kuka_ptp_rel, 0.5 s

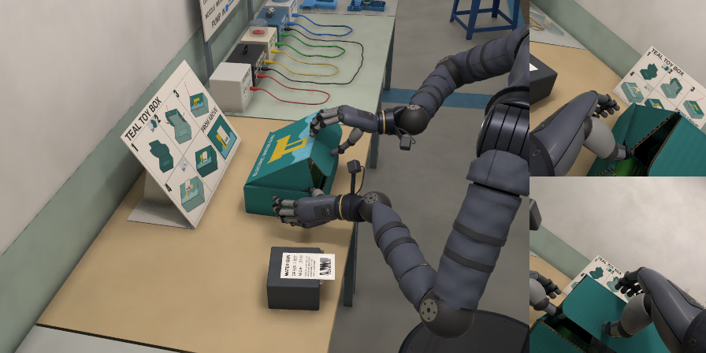R joints 51 28 -86 121 -31 -64 84, 503 58 183, 68 34 -64, 58 29 76, 63, tips 15 5 124, 21 83 125, 4 83 125, -13 82 122, -28 85 109. L joints 3 36 -39 117 -40 -56 154, 534 177 87, 81 -50 -31, -52 -85 1, 70, tips 17 -4 124, 21 -90 126, 4 -90 125, -13 -90 122, -27 -89 109. Torso joints 702. Base. Camera 0 1152 966, 43 -68 -59, -87 -49 -6

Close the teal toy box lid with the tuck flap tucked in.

R: PTP_REL {A1 -0.07, A2 0.35, A3 0.18, A4 1.60, A5 0.36, A6 -0.99, A7 -0.83}
R: GRIP(56.0)
R: SET_thumb({thumb_x 0.0, thumb_y 6.0, thumb_z -0.1})
L: PTP_REL {A1 -3.06, A2 2.58, A3 1.43, A4 5.78, A5 0.84, A6 -2.08, A7 -1.20}
L: GRIP(69.3)
L: SET_thumb({thumb_x 0.3, thumb_y -0.2, thumb_z -0.8})
